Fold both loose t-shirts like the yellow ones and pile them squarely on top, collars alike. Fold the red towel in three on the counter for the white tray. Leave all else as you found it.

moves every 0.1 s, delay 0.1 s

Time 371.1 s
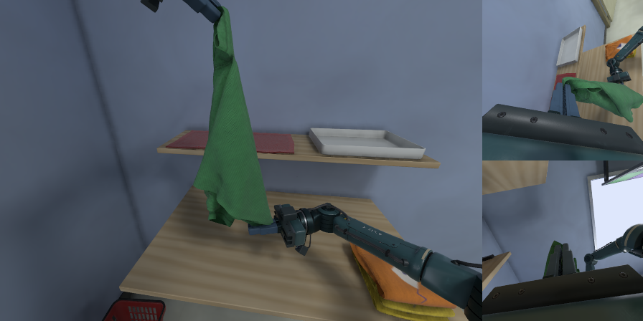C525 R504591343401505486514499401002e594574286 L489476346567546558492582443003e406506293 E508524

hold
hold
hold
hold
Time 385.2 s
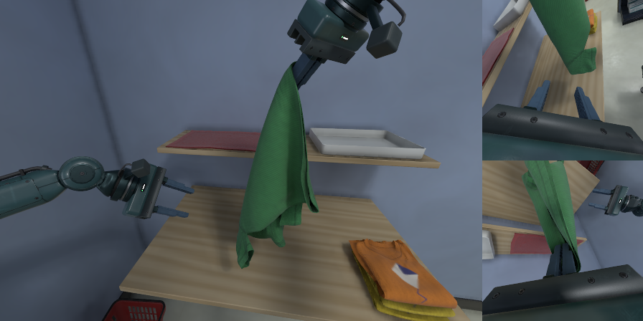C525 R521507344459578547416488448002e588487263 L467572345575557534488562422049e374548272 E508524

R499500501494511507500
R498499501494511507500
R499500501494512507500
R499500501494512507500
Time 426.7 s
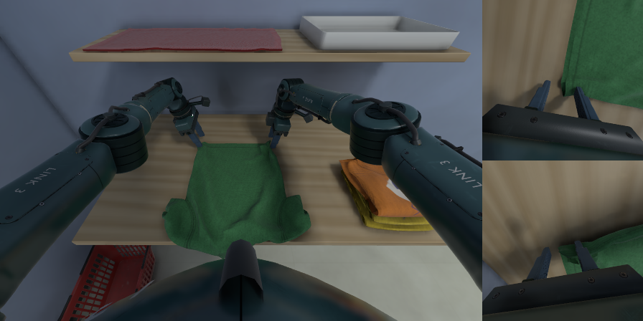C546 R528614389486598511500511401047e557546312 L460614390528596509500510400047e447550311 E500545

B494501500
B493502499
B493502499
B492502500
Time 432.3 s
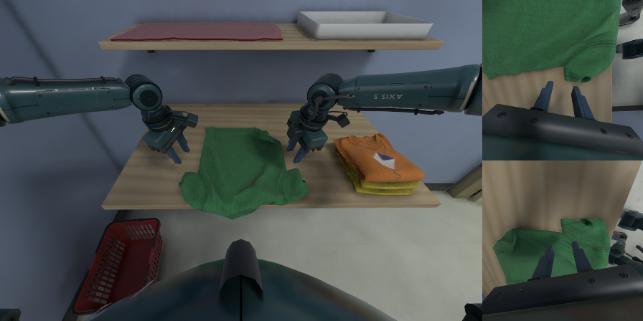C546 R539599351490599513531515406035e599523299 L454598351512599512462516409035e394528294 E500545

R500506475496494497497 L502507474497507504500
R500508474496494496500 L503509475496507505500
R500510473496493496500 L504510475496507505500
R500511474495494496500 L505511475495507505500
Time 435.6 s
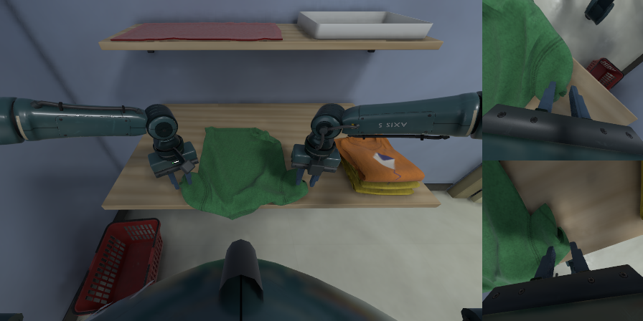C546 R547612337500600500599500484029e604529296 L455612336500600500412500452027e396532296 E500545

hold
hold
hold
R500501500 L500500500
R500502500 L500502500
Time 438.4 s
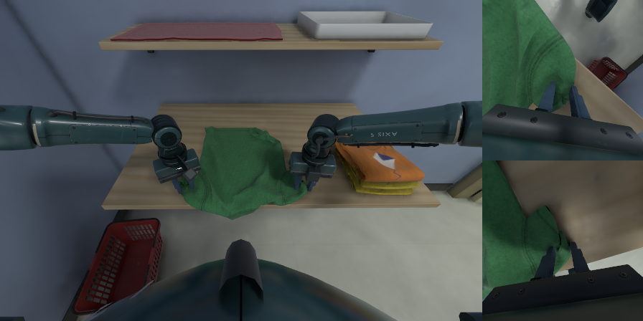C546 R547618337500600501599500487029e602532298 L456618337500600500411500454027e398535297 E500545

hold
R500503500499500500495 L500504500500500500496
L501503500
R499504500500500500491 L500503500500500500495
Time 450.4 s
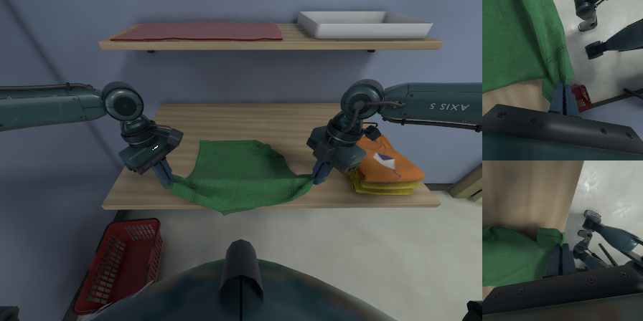C546 R547594325486599492547499412003e614524286 L452595325514599491451500413003e385528285 E500545

R500493494 L500494494
R500494494499500500500 L500495495500499500500
R500495495 L500495495
R500496496 L500496496
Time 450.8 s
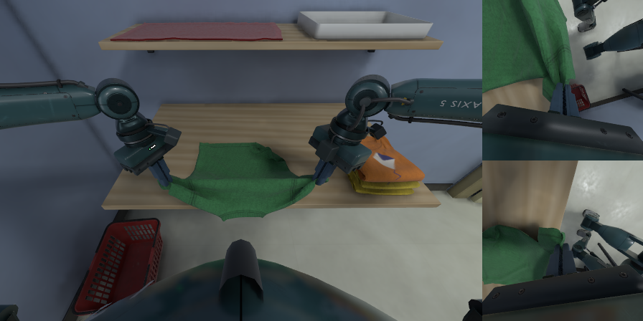C546 R547591322486599491547499412003e615523285 L452593323514599492451500413003e384527284 E500545

R500497497 L500498498
L500499499
hold
hold
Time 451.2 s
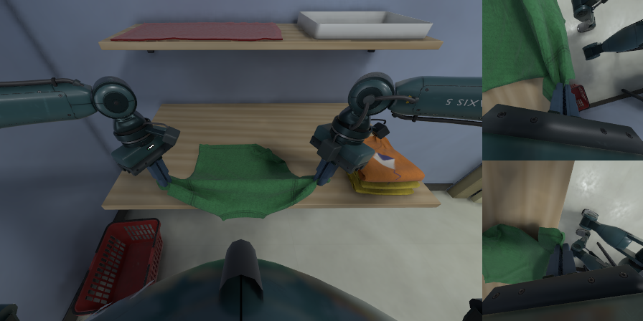C546 R547590321486599491547499412003e615523284 L452592322514599492452500412003e384527283 E500545

hold
hold
hold
hold
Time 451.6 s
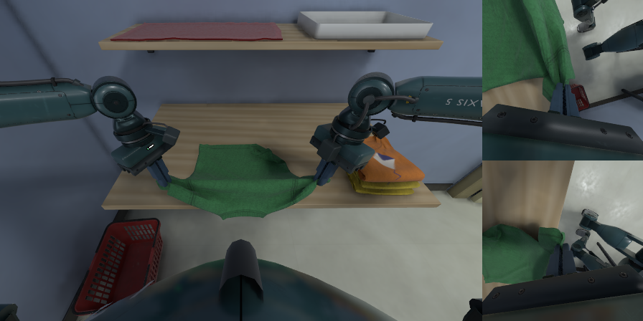C546 R547590321486599491547498412003e615523284 L452592322514599492452500412003e384527283 E500545

hold
hold
hold
hold
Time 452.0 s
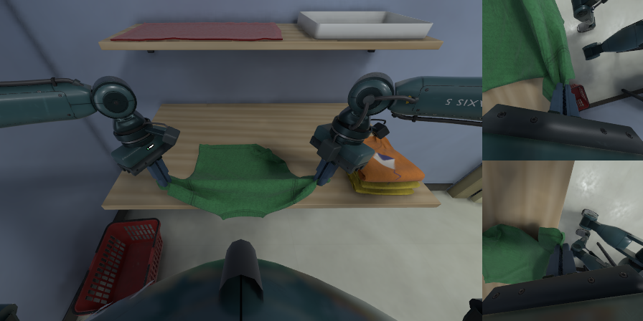C546 R547590321486599491548498412003e615523284 L452592322514599492452500412003e384527283 E500545

hold
R500502501 L500502500
R500504502501501500500 L500504501501500501500
R500507503e499499501 L500506502
R500509504501500500500 L500508503501500500500
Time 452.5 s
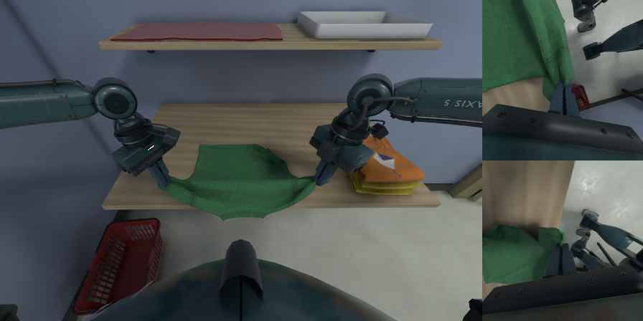C546 R547591322486599491547499412003e615523284 L452593322514599492452500412003e384527283 E500545

R499511505502500500500 L500510504502500500500
R500513506 L500510505502500500500
R500512508502500500500 L500510506502500500500
R500511510502500500500 L500509508502500500500e504500504
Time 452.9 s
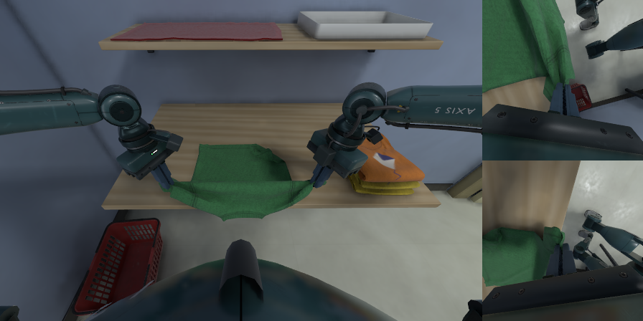C546 R547596324486599493547501412003e614524285 L452596323514599494451501413003e384528284 E500545

R500510512503500500500 L499509510502501500500
R500508513503499500500 L500507512503501500500
R500508514503499500500 L500507513503501500500
R500508514503499500500 L500507514503502500500
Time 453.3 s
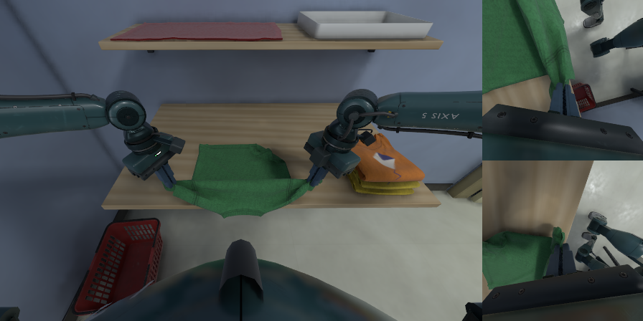C546 R547600328486599497548504412003e613526287 L452600327513599497450504413003e386529286 E500545

R500508513502498500500 L500508513
R500508511 L500508512502501500500
R500510509501499500500 L500509509
R500511506 L500511505
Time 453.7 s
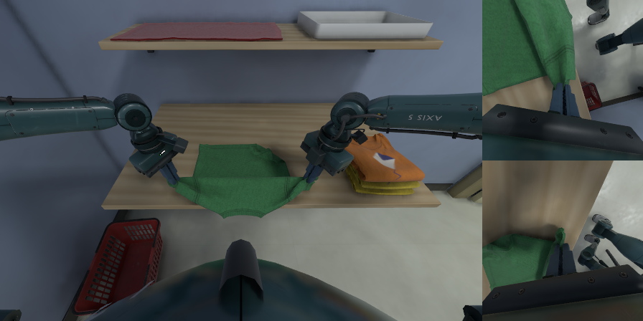C546 R547603334486599499550506414003e611527290 L452604333513599500448507415003e387531288 E500545

R500513503 L500513503
R500514502 L500514503
R500515501e499504502 L500514501
R501514499e498502502 L500514499
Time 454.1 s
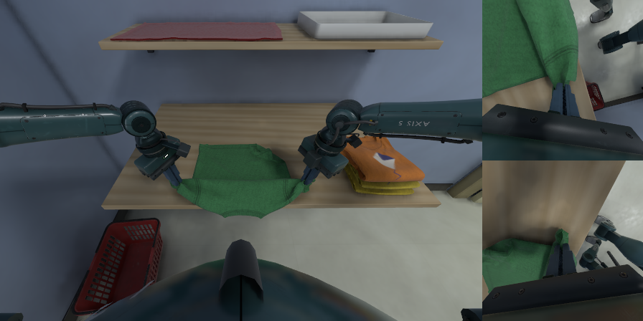C546 R547609336486599500550507414003e610530292 L452609335513599500448507415003e389533289 E500545

R500511496 L499512496
R500509494 L499510494
R500507495 L500507495
R501505497 L500505496e500499500
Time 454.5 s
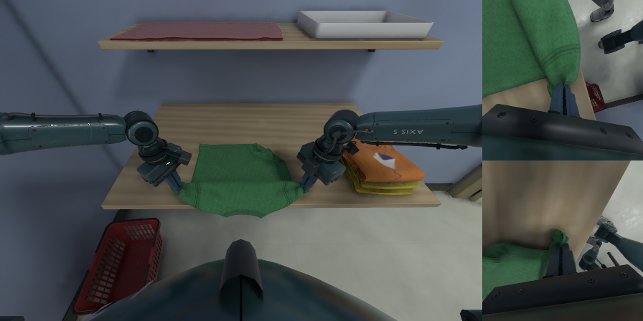C546 R547614334486599500550507414003e609531292 L452614334513599500448507415003e388535289 E500545

R501503498
hold
hold
hold
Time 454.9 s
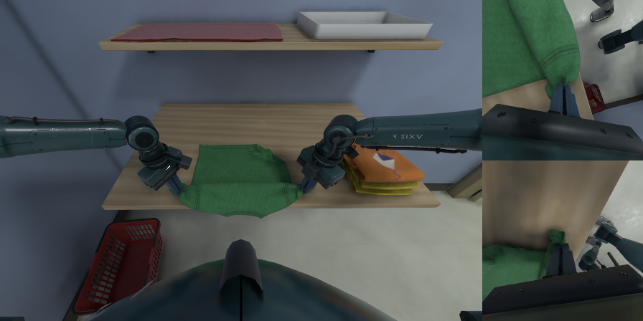C546 R547616333486599500550507414003e609532292 L452616333513599500448507415003e388535289 E500545

R500500499500500501510 L499500499500500500510
R501500499500500501508 L499500499500500500509
R501500498 L499500498
R501500497500500500510 L499500497500500500510
R501500496 L498500496
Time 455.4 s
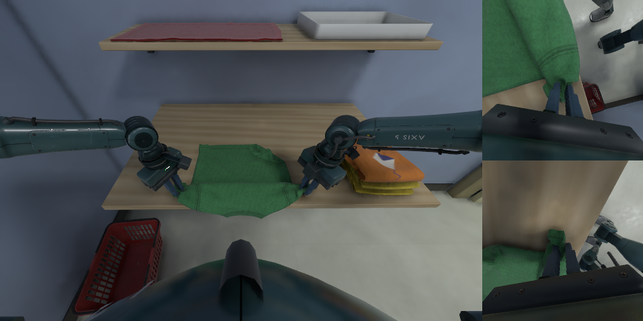C546 R547616333485599500550507414011e610532291 L452616332513599500448507415012e388536289 E500545

R502500495500500500514 L498500496500500499512
R502500496 L498500496
R502500497500500500504 L498500496499500500504
R502500497 L498500497
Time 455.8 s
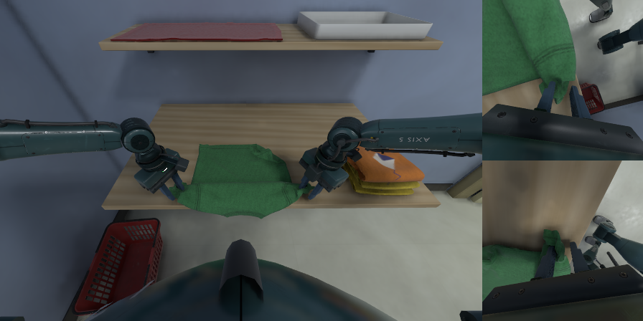C546 R548615331485599500550507414029e611532290 L451616330514599501448508415029e387536287 E500545

R503500497 L498499498500500500500
L497499498
R502498499 L497497498
R502494499 L498494499
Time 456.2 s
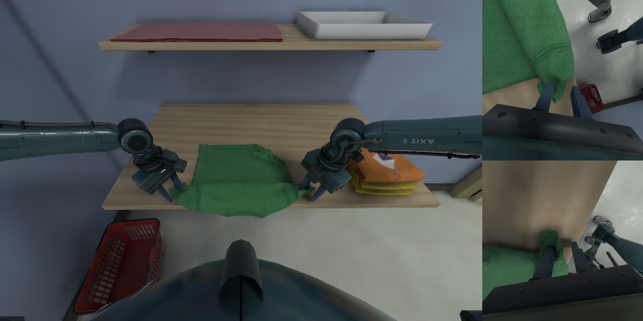C546 R549615330485599500550507414033e612532289 L450615329514599500448507415033e386536286 E500545

R503490499500500500503 L499491499500500500503
R503487500 L498487499
R502484500 L497484500
R501483499 L498483500
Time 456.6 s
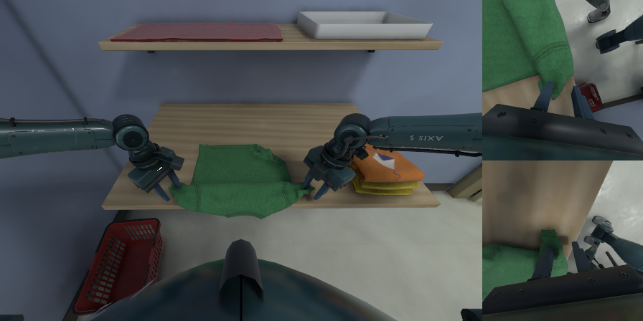C546 R550612330485599500550507414036e614531287 L449612329514599500448507415036e384534285 E500545

R502485499 L498486499
R502489500 L499489500
R501492500 L499492501
L500495500
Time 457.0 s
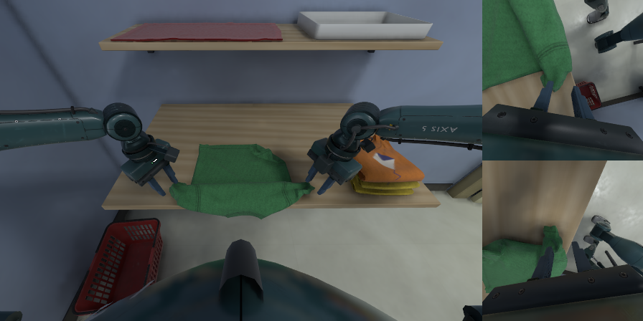C546 R551605330485599500550507414036e615528286 L448605329514599500448508415036e383532283 E500545

hold
L500500500
hold
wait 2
B504500500
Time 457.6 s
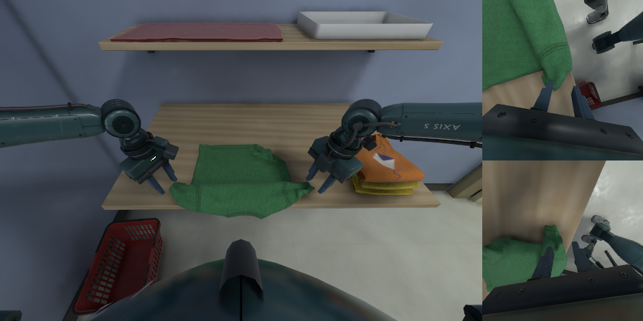C546 R551604330485599500550507414036e615528285 L448604329514599500448507415036e383532283 E500545

B517501500
B533501501
B544501501
B547501501
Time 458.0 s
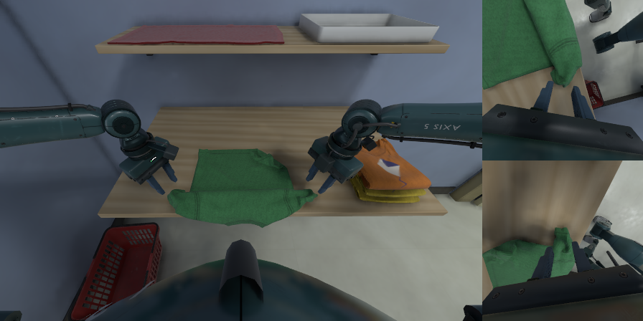C546 R551604330485599500550507414036e615528283 L448604329514599500448508415036e383532281 E500545

B541502501
B527501501
hold
hold
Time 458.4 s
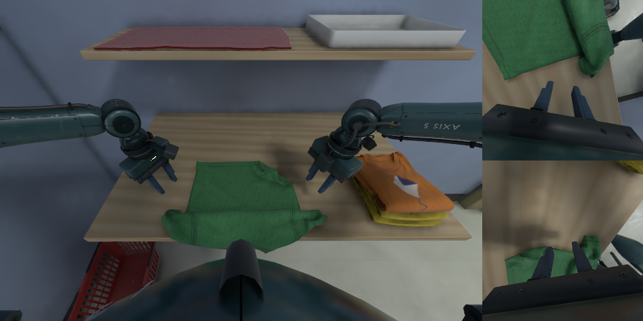C546 R551605329486599499550507414036e615528284 L448604328514599500448507415036e383532282 E500545

hold
hold
hold
hold
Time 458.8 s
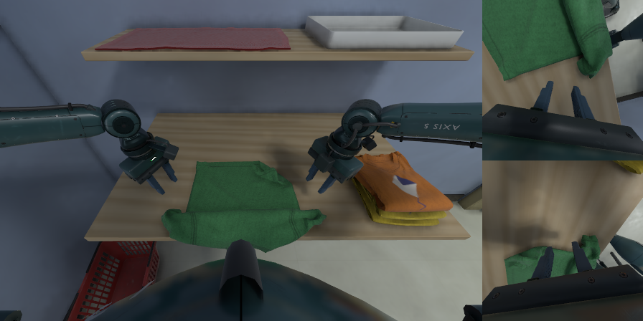C546 R551604329485599500550507414036e615528285 L448604329514599500448507415036e383532283 E500545

R499498501501498500500 L500499501500498500500
R498497502502497500500 L501498503500495500500
R496496503503494500500 L502496506501491499500
R495494504504492500500 L503495507501488499500
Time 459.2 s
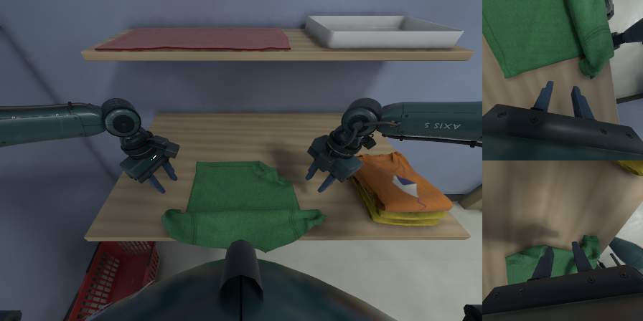C546 R550604330485599501553509416036e615528285 L448604330514599501453508412036e383532283 E500545

R493493506505491500500 L503495509501485499500
R493493507505490500500 L503495510501484498500
R493493507505489499500 L503495510501483498500
R493494507506489499500 L503496510501483498500
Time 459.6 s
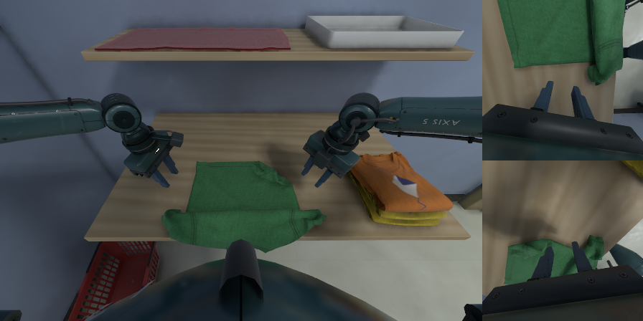C546 R548601333485599506565514425036e614527286 L449601333516599506473510404036e384531284 E500545

R493494507506489499500 L504496511501484498500
R493495507506489499500 L504497510501484498500e503496503
R493496507505490499500 L504498510501483498500e503495503
R493496507505490499500 L504498510501483499500
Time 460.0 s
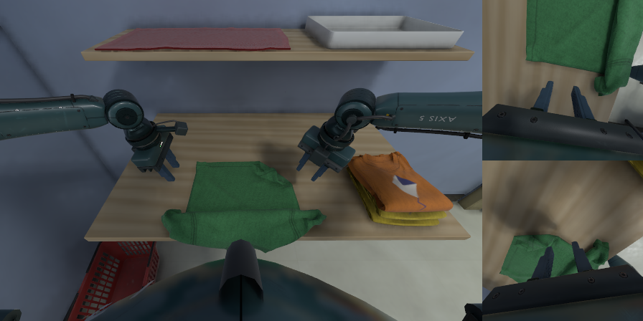C546 R544599336485598512576519438036e613526288 L451600338516598512498512401036e385531285 E500545

R493497507505490498500 L504499510501483499500
R492498507505489498497 L504499510501483498497
R492498507505489498497 L504499510501483497500
R493498507505490498500 L504499509501484497500
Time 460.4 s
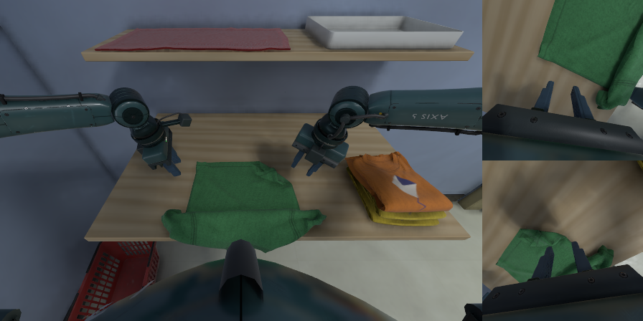C546 R541597339485597517585521452033e611526290 L453600342515597517524513404033e387530287 E500545

R492499506505490497500 L504500509501484498500
R492500506504490496500 L504500509501484498500
R493501507504490496500 L505501510501483498500
R493501507505490497500 L505501510501483497500e507497506
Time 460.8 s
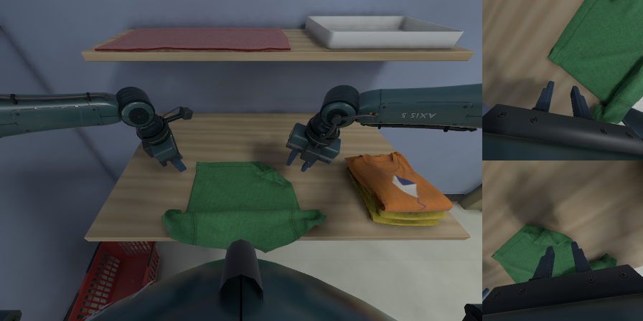C546 R538597341487597521592520467033e608525292 L454600346513597522547514413033e389530289 E500545

R493502507505490497500e493497505 L505502509501484496500
R492502506504490496500 L504503509501484496500
R492503507505490496500 L504505509501484496500
R492504507505490496500 L505505510501484496500
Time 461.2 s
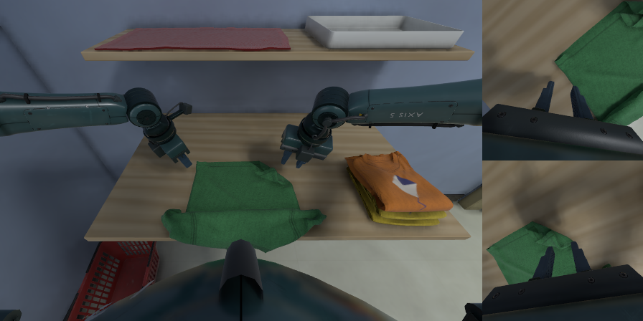C546 R535598344488596526597517483033e605524295 L456600350512596527567512427033e391530291 E500545

R493505507505490496500 L505505509501484496500
R492505507505490496500 L505506509502484496500
R492505507505490496500 L505507509502484495500
R492506507505490496500 L505508509502483495500
